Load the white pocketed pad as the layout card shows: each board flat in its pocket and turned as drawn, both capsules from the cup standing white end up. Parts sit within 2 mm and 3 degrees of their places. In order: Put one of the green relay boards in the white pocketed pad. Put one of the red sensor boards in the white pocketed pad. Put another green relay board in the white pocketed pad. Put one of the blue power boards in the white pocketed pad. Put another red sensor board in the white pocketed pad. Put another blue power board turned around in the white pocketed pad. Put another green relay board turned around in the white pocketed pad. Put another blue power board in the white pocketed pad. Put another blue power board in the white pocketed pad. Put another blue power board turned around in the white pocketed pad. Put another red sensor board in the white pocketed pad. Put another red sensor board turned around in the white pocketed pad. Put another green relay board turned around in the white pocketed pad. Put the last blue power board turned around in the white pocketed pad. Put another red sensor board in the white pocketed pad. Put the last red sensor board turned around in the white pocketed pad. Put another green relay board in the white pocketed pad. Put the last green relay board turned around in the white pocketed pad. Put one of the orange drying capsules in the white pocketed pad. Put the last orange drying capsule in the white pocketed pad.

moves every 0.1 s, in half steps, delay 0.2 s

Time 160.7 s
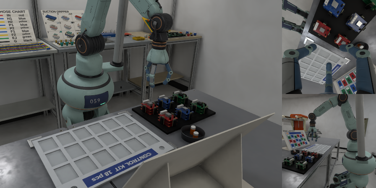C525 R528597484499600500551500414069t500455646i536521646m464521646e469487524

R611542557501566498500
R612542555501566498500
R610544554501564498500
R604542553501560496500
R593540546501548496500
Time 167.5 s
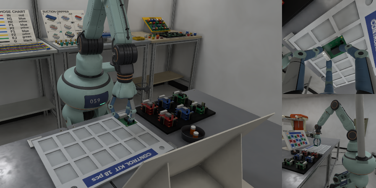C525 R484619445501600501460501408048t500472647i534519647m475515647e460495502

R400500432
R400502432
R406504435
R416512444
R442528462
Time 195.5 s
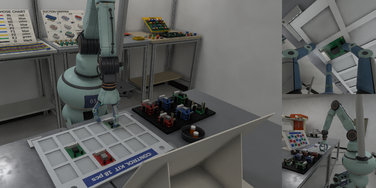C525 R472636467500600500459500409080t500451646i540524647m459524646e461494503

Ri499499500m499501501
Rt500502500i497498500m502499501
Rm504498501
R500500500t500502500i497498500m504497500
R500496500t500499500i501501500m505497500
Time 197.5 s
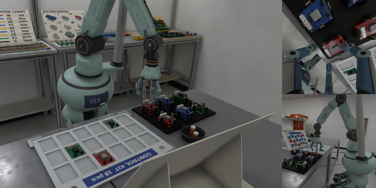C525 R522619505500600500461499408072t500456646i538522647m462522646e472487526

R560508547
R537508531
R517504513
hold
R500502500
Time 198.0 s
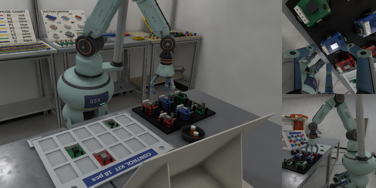C525 R536620516500600500461500408072t500456646i538522647m462522646e481491528

R500502500500498500500
hold
R500500500500500500500
hold
R498504501
R498512501
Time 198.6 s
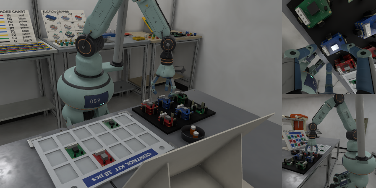C525 R537620516500600500461500408072t500456646i538522647m462522646e481491528

R498520501
R500522500
R500520500
R500514500
R500508500
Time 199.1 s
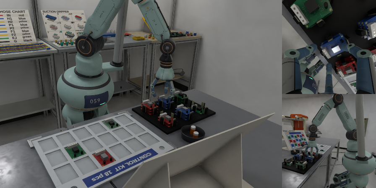C525 R536626517500600500461500408072t500456646i538522647m462522646e484493527

R500504500
hold
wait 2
Rt500505500i496497500m504498500
hold
Rt500505500i496498500m504498500
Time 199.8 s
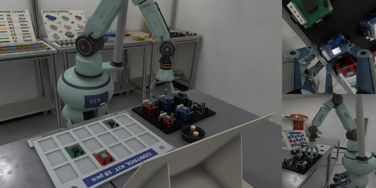C525 R536626517500600500461500408071t500457646i538522647m462522646e485494527

Rt500505500i499500500m504498500
Rt500505500m504498500
Rt500505500m504498500
Rt500505500m504497500
Rt500505500m504497500
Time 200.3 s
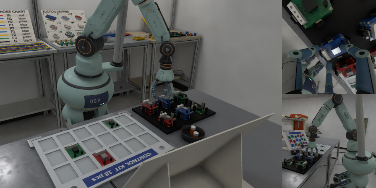C525 R536626516500600500461500408059t500465646i536520647m468518646e485494527

Rt500505500m504498500
Rt500505500m504498500
Rt500504500m504498500
Rt500502500m504498500
R500498500t500499500m504498500
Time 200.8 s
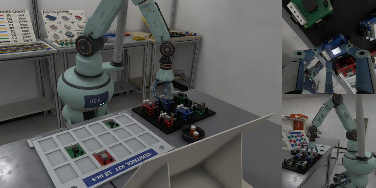C525 R536626517500600500461500408051t500472647i536521647m474515646e485494527

Rt500503499i496498499m502498499
R500490500
R500476500i497498499m501499499
R500470500
R500476500i498498500
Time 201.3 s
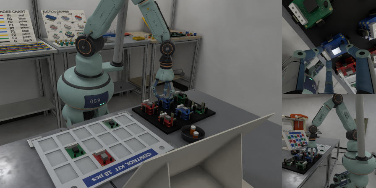C525 R536624517500600500461500408049t500472647i535520646m475515646e483492527

R500486500m503498499
hold
hold
hold
R495500497
R487498488
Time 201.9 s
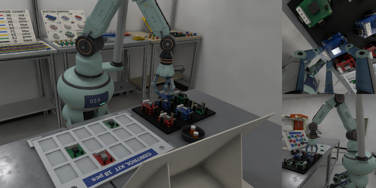C525 R536620517500600500461500408049t500473646i535520647m475515646e481491528

R468496473
R445494458
R424496442
R411498430
R406498425499502502500
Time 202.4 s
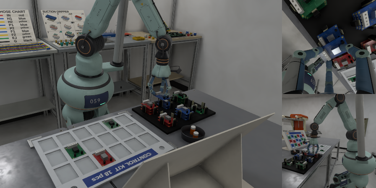C525 R527619509500600500461500408049t500473646i535520647m475515646e473488526

R404500424
R401500423498502501500
R402502424
R413506431
R425516440
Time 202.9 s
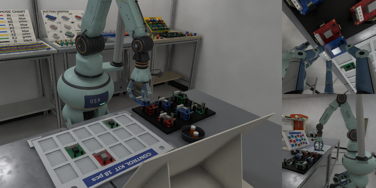C525 R498619487501600500460501408049t500473646i535520647m475515646e462485522

R447534459
R469550475
R487552488
R497542495
R500522500
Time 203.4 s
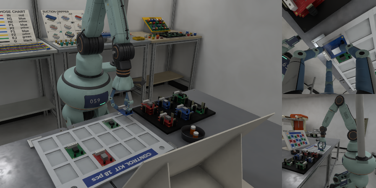C525 R485628478500600500460501408049t500473646i535520647m475515646e463489513

R500508500
R500502500i497499499m502498499
hold
hold
R500502500
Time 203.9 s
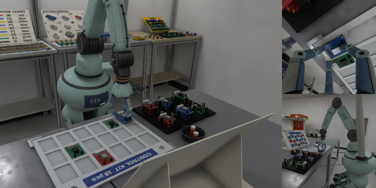C525 R485632478500600500460500408049t500473646i535520646m475515646e464491511

R500504500
R500508500
R500512500
R500514500
R501514498
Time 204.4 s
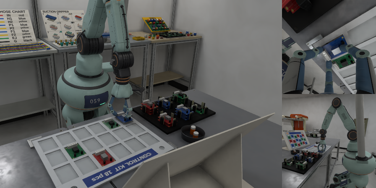C525 R485633478500600500460500408049t500473646i534520646m474515646e465492509

R501508498
R498504499
hold
hold
hold
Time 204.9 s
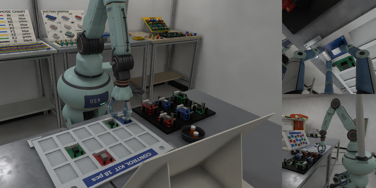C525 R485636478500600500460500408049t500473646i534520646m474515646e466493508

Rt500501500i499499500m501499500
Rt500500501i500499500m501500500
Rt500498500i502501500m498501500
Rt500495500i504502500m496502500
Rt500484500i509506500m488506500
Rt500480500m485509500
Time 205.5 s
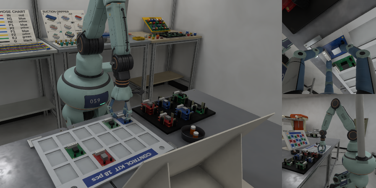C525 R485636478500600500460500408053t500470646i537522646m473515646e466493508

Rt500481499i503502500m484509500
Rt500491499i498498500m488507500
R500500500t500498500i495497500m491505500
R501494502i496497500
R503480503t500500501m499501500
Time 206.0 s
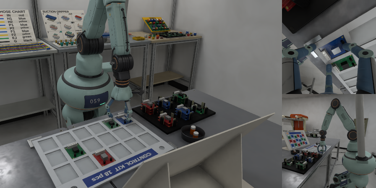C525 R485636478500600500460500408080t500453646i541524646m457525646e466493508

R505458503t500501501m505497501
R519440513t500502500m506496500
R540432529t500502500m506497500
R562446548
R581468561502498501500
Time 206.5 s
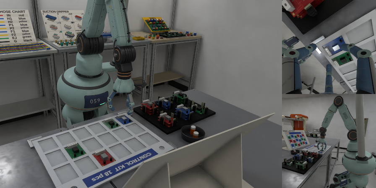C525 R489624481500600499460499408075t500455646i538522646m460523646e462486518

R588488565
R586498565
R570504554
R548508538
R526508519
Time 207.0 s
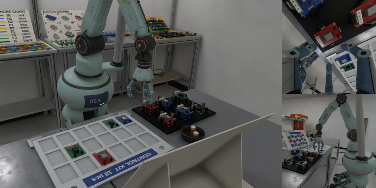C525 R512620498499600499461499408073t500455646i538522646m461522646e467486524

R511504507
R501502502
hold
hold
hold
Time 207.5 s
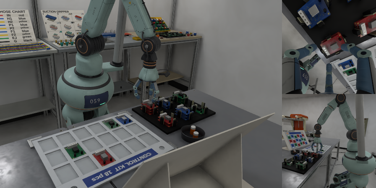C525 R515620499500600500461500408073t500455646i538522646m461522646e470487524

R500504500500498500500
R499508502
R499514502
R501520502
R499522502
R500520500
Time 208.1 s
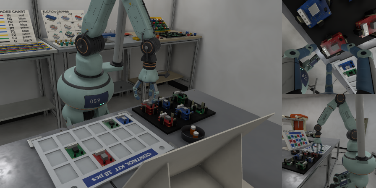C525 R515623500500600500462500408073t500455646i538522646m461522646e472488523

R500512500
R500504500
hold
hold
Rt500505500i496498500m504497500
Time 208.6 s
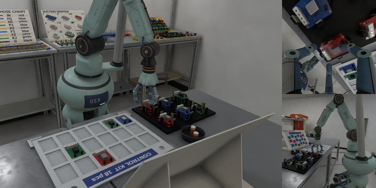C525 R514626500500600500462500408073t500455646i538522646m461522646e473489522

hold
Rt500505500i496498500m504498500
Rt500505500i496497500m504498500
Rt500505500i496497500m504498500
Rt500505500i500499500m504498500
Rt500505500i501500500m504498500
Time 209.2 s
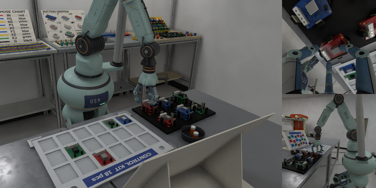C525 R514626500500600500462500408060t500463647i534520647m467519646e473489522

Rt500505500m504498500
Rt500505500m504498500
Rt500505500m504498500
Rt500505500m504498500
Rt500505500m503498500
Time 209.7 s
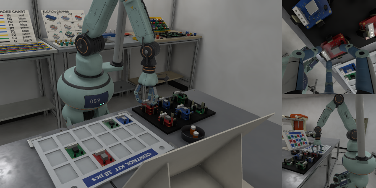C525 R514626500500600500462500408050t500472647i535520647m473516646e473489522

Rt500499500m501499500
R500498500t500502499i496498499m502498499
R500488500
R500476500t500503499
R500472500
R500476500
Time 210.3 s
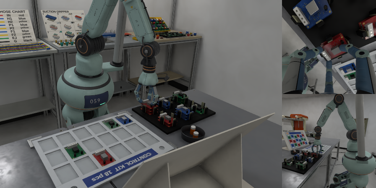C525 R514624500500600500462500408048t500473647i534520646m474515646e472488523

R500486500
hold
hold
R500500500
hold
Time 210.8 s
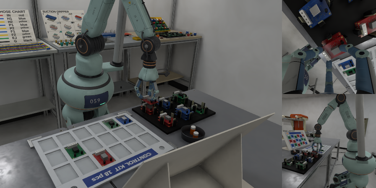C525 R515620500500600500462500408048t500473646i534520646m474515646e469487524

R499500498
R496498491
R489496472
R481494447500502500500
R471494424
R463496401500502500500
R457500389498504499500
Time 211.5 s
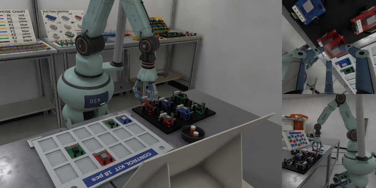C525 R510619489500600500461500408048t500473646i534520646m474515646e468487521

R457500389
R463510405498502501500
R472528426
R484542452
R494552478
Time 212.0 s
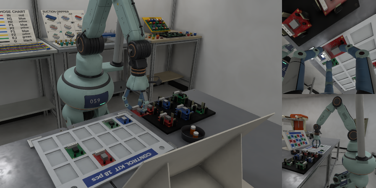C525 R500621464500600500459500409048t500473646i534520646m474515646e467493509

R498548493
R501532498
R500512500
R499504502
hold
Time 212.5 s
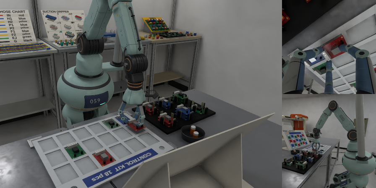C525 R499632459500600500459500409048t500473646i534520646m474515646e470498503

hold
hold
R500502500
R501504498i498497500m503499499
R501508498
R500514500
